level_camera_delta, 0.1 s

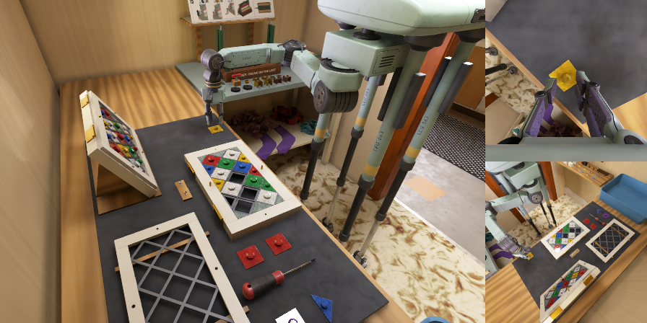R -101 563 1013, 0 100 0, -98 0 17, 34. Base. Camera 622, 2 61 79, 100 -3 0

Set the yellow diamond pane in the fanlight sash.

R500507500501500501500 B500500500
